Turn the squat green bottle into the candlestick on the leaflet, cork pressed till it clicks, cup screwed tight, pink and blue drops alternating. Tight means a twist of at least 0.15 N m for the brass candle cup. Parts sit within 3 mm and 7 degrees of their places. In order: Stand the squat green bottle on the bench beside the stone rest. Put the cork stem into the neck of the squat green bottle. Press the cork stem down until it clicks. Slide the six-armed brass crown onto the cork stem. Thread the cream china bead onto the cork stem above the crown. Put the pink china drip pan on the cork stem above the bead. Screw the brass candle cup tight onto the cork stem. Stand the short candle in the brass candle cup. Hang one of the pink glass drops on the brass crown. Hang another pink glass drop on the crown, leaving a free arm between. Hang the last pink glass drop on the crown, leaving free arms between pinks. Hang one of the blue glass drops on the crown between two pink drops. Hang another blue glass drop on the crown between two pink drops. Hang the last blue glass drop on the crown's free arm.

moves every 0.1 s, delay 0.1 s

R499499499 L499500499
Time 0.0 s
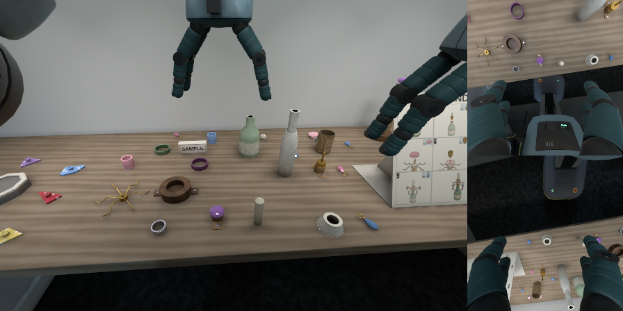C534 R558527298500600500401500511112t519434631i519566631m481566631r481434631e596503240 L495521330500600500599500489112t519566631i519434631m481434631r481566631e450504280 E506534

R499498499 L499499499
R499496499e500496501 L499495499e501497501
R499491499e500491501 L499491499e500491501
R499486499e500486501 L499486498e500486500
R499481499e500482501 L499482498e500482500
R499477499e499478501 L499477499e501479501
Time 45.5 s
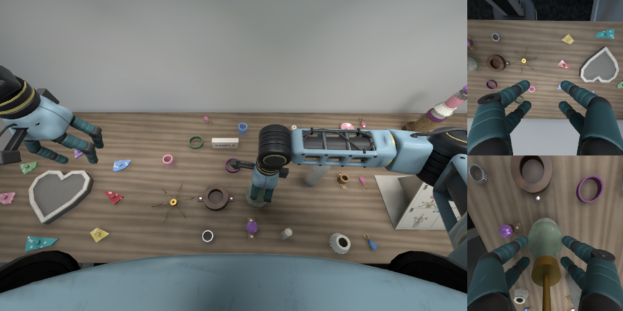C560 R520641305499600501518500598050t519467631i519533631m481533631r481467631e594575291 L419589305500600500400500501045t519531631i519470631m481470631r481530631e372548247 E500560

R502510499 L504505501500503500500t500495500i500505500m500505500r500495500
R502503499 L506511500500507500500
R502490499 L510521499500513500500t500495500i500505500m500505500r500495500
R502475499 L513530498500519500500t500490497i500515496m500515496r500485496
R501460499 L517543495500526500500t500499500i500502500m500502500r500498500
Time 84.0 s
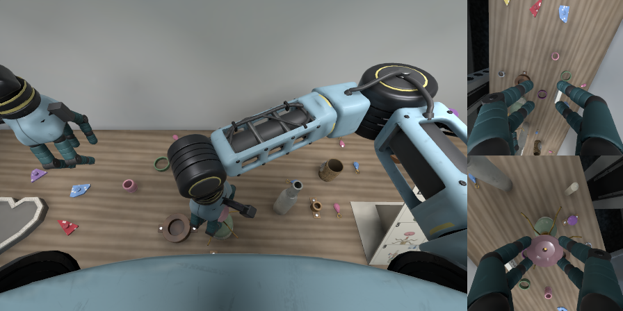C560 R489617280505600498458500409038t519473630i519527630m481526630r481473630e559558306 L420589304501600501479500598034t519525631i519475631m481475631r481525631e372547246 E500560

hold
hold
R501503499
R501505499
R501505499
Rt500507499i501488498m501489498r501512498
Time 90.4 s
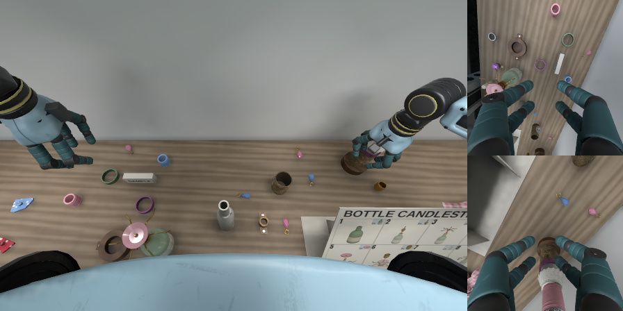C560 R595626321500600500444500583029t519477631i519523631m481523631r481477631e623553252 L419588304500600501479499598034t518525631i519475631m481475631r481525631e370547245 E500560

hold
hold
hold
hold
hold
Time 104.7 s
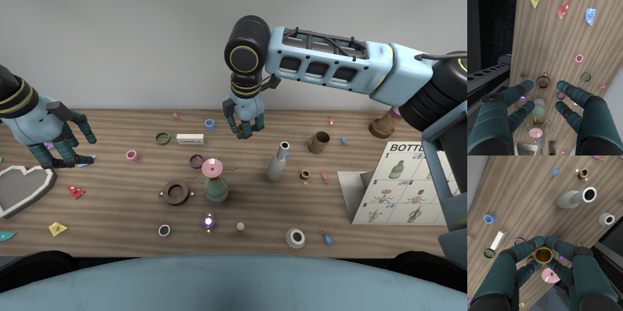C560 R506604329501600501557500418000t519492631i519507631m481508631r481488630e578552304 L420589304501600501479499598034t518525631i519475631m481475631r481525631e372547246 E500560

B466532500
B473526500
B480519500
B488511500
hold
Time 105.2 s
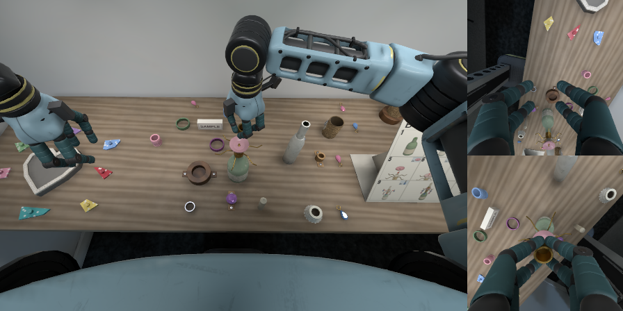C560 R506604329501600501557500418000t519492631i519507631m481508631r481488630e579552304 L421589305501600501479499598034t518525631i519475631m481475631r481525631e373547247 E500560

hold
hold
hold
hold
hold
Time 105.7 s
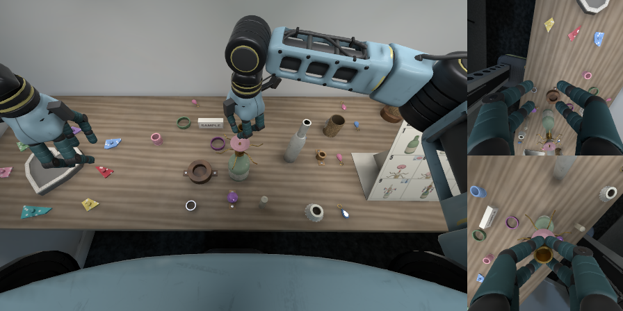C561 R506604329501600501557500418000t519492631i519507631m481508631r481488630e577552303 L420589304500600500479500598034t518525631i519475631m481475631r481525631e371547245 E500560

hold
hold
R502501500 L503500501501499501500t500501500i500499500m500499500r500501500
R500507500 L509505506504493503500t500513500i500487500m500487500r500513500
R499513499 L516511512508485505500t500525500i500475500m500475500r500525500
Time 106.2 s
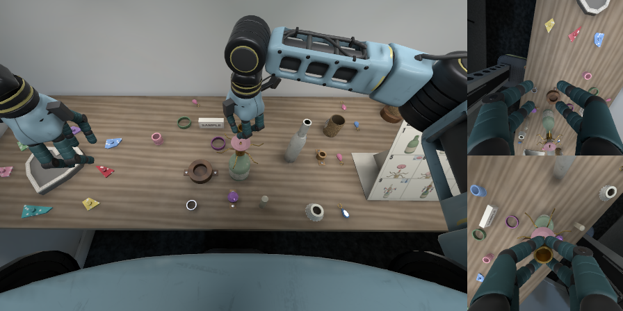C560 R506604329501600501557500418000t519492631i519507631m481508631r481488630e578552303 L420589304500600501478499598034t518525631i519475631m481475631r481525631e372547246 E500560

R499515499 L527520522513477508500t500529500i500471500m500471500r500529500
R500512500 L537527529517472509500
R501506500 L547534532522471509500
L554540529526472507500
L557544521529475504500
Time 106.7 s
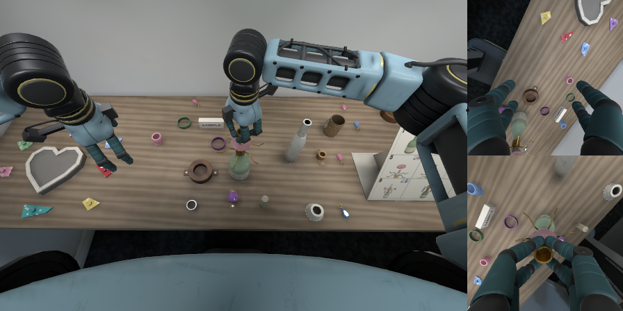C560 R505609329501600501557500418000t519492631i519507631m481508631r481488630e577554303 L432598315485597518449477583094t518555631i519446632m481446631r481554631e376551263 E500560

L558547511531479501500
L557550499534484497500m500499500e545542543
L555551490536489492500
L549547483537496484500
R500500499 L544541480535504478500
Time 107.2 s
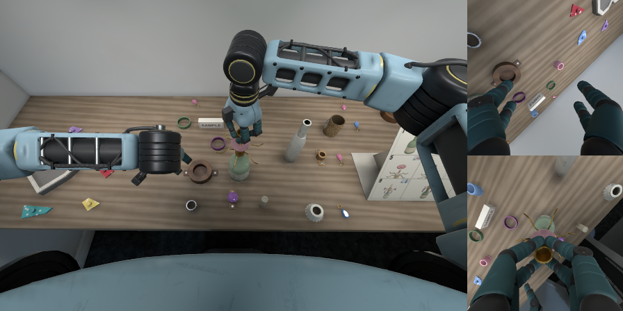C561 R505609329501600501557500418000t519492631i519507631m481508631r481488630e577554303 L456620320473579554428446543096t518556631i519444631m481444631r481556631e395569286 E500560

L539535483530512472500
L537532488523519469500e491515483
L538532495514525468500e485503484
L539533501507530469500e484496488
L539534505499532471500e488493492
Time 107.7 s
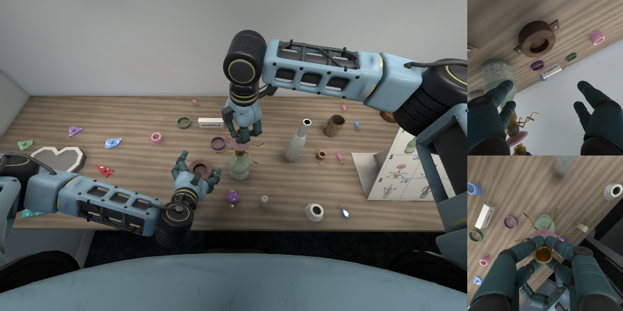C560 R505609329501600501557500418000t519492631i519507631m481508631r481488630e577555304 L476636316513553584414464536096t518556631i519444631m481444631r481556631e398581282 E500560

L535534506494532475500e493494497
L527528505492527482500
L518521503492520489500
L510511501495512494500
hold
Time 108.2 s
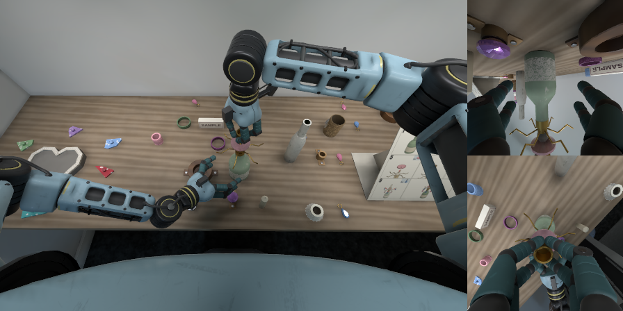C561 R505609329501600501557500418000t519492631i519507631m481508631r481488630e577555303 L491649318563543565429497571096t518556631i519444631m481444631r481556631e395580281 E500560

hold
hold
L500500500
L501500501
L506501506
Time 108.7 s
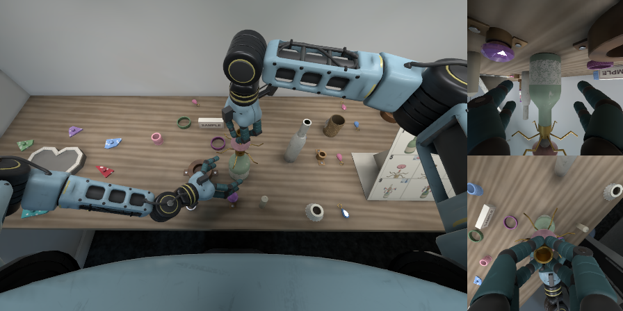C561 R505609329501600501557500418000t519492631i519507631m481508631r481488630e577554303 L493650318567543561433500574096t518556631i519444631m481444631r481556631e395580281 E500560

L513503512499501501500
L518504517
L521504519
L521503519
L520503517
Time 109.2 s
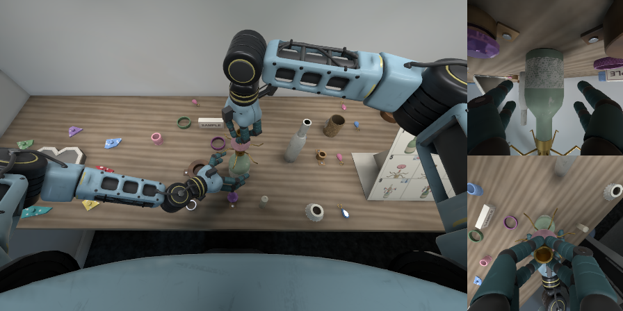C561 R505609329501600501557500418000t519492631i519507631m481508631r481488630e577554303 L498651324567544560433500575096t518556631i519444631m481444631r481556631e401581284 E500560

L515502513
L510501508
L505500503
hold
hold
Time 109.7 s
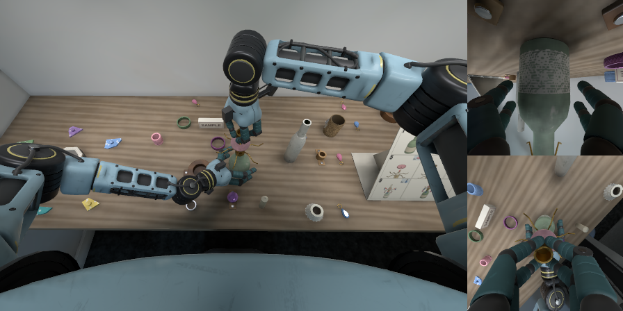C561 R505609329501600501557500418000t519492631i519507631m481508631r481488630e577554303 L504653329567544560433500575096t518556631i519444631m481444631r481556631e406583288 E500560

Lt500494500i500505500m500506500r500494500
Lt500488500i500511500m500512500r500488500
Lt500488500i500511500
Lt500488500i500511500m500511500r500489500
Lt500489500i500511500m500511500r500489500
Lt500495500i500510500m500505500r500495500
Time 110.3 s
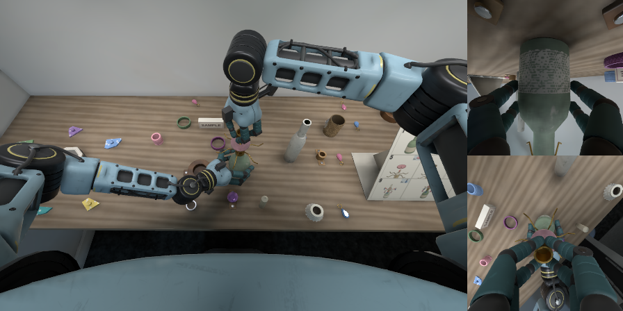C561 R505609329501600501557500418000t519492631i519507631m481508631r481488630e577554303 L504653329567544560433500575071t518542631i519455631m481456631r481543631e407583288 E500560

Lt500501500i500499500m500505500r500496500
Lt500493500i500510500m500510499r500490499
Lt500475495i500536493m500535491r500465491
Lt500460488i500557479m500553477r500448476
Lt500456484i500562471m500558469r500444469
Lr500446470
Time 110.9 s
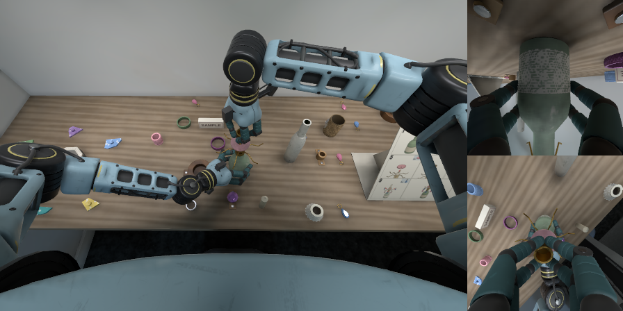C561 R505609329501600501557500418000t519492631i519507631m481508631r481488630e577554303 L504653330567544560433500575067t519540631i519457631m481462631r481534631e407583288 E500560

Lt500459486i500561473m500556471r500448472
L500501498t500461487i500559475m500555473r500450474
Lt500463488i500557477m500553475r500451476
L499502499t500463489i500556478m500552476r500452477
Lt500464489i500555479m500551477r500453478e502499502
Lt500464490m500551478
hold
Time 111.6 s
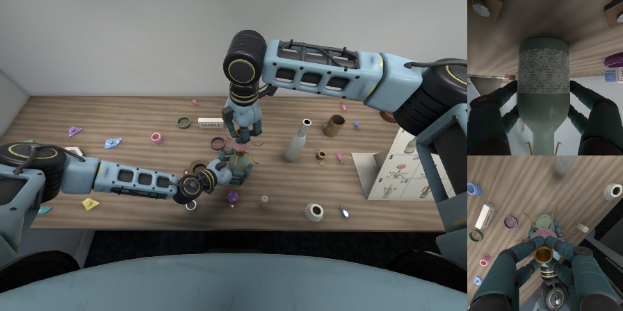C560 R505609329501600501557500418000t519492631i519507631m481508631r481488630e577555303 L505653330567544560433500575066t519539630i519457631m481463631r481534631e407583288 E500560

Lt500465490i500554480m500550478r500454479
hold
hold
R499503498500500499500
R498507498501500498500
R498510498501500498500
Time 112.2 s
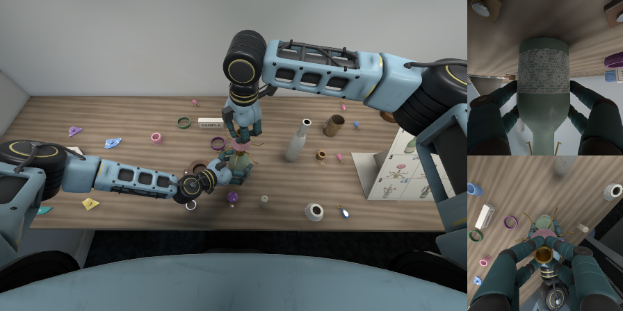C560 R505609329501600501557500418000t519492631i519507631m481508631r481488630e576555304 L504653330567544560433500575066t519539630i519457631m481463631r481534631e407582289 E500560

R499509498
R500508499500500499500
R500506499
hold
hold
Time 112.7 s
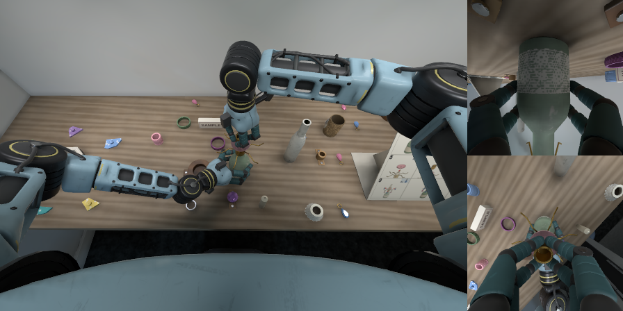C560 R505613329504600501557499418000t519492631i519507631m481508631r481488630e575556304 L504653330567544560433500575066t519539630i519457631m481463631r481534631e407582289 E500560

hold
R500500501499500502500
R501499502499502504500
R501499502499511504500
R500499501499524502500
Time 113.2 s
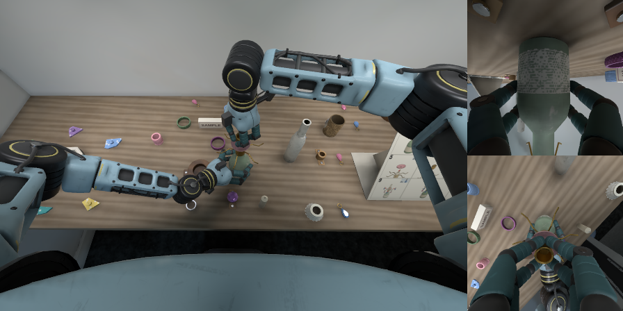C560 R505613329501600501556500417000t519492631i519508631m481509631r481489630e576557304 L505653330567544560433500575066t519539630i519457631m481463631r481534631e407582289 E500560

R500500501500541500500 L499502499
R501500501500554500500e499502500
R501500501500562500500
R501500501500565500500
R501500500500565500500e499502500
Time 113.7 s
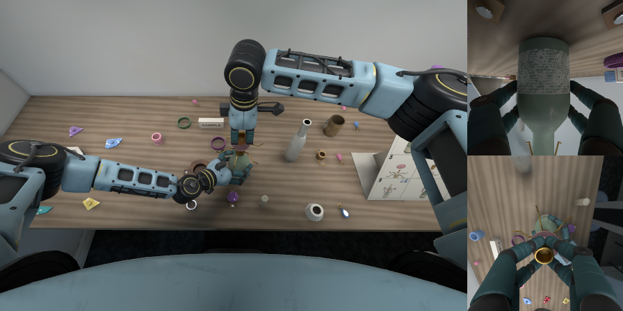C560 R505613329500600500498500400000t519492631i519508631m481509631r481489630e577558304 L504653330567544560433500575066t519539630i519457631m481463631r481534631e407582289 E500560

R502500500500565500500
R502500501500566500500
R502500501500566500500
R502500501500566500500
R502500500500565500500e499503500
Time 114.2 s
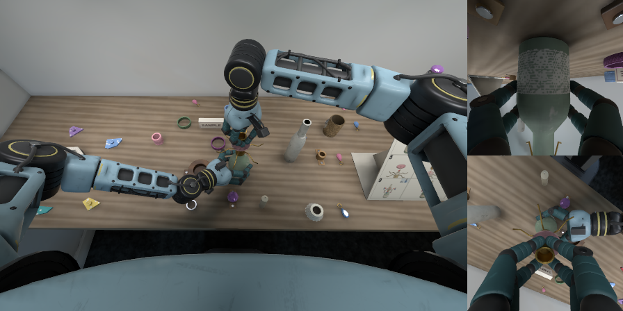C560 R505614330500600500409500458000t519492631i519508631m481511631r481489630e577560303 L504653330567545560433500575066t519539630i519457631m481463631r481534631e407582290 E500560

R502500500500565500500
R502500500500566500500
R501500500500566500500
R502500501501566500500
R502500501501565500500e500504499
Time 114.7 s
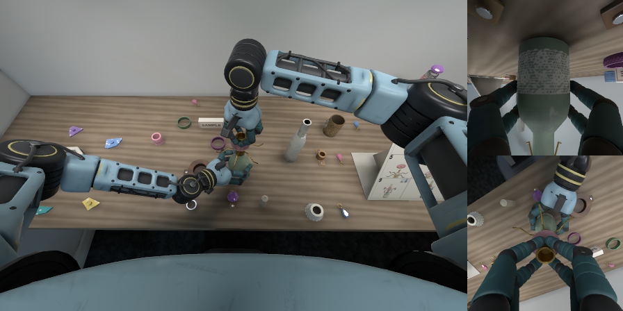C560 R505613329500600500416500554000t518492631i519508631m481511632r481489630e576562303 L504652330567544560433500575066t519539630i519457631m481463631r481534631e407582290 E500560

R502500500500565500500
R502500500500566500500
R502500500500566500500
R502500500500566500500e500505499
R502499500500565500500
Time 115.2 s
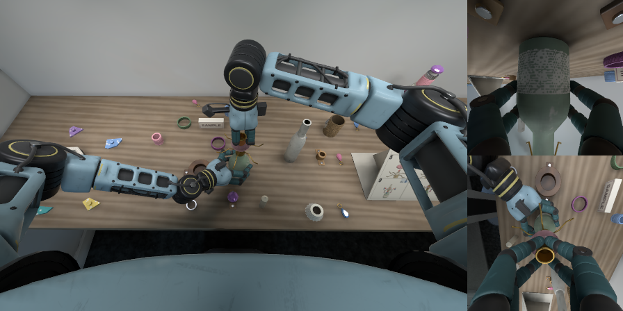C560 R505614329500600500502500600000t518491631i519507631m481511632r481488630e576565302 L504653330567545560434499575066t519539630i519457631m481463631r481534631e408582289 E500560

R502499500500565500500
R502500500501566500500
R502500500501566500500
R502499500500564500500e498505499
R502499499500554500500
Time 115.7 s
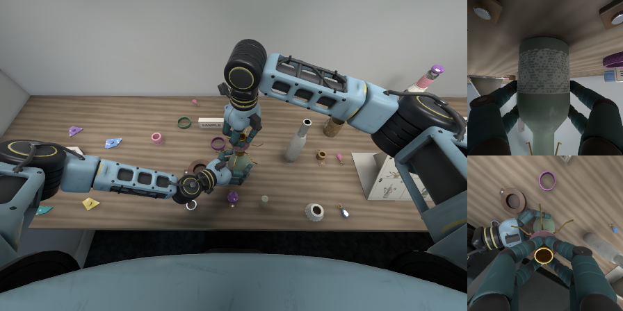C560 R505613329500600500586500552000t518490631i519507631m481510631r481487631e576568301 L504653330567544560433499575066t519539630i519457631m481463631r481534631e407582289 E500560

R502500499500541500500
R502500499500524500500
R502500500500511500500
hold
Lt499465490i501554480m501550478r501454479
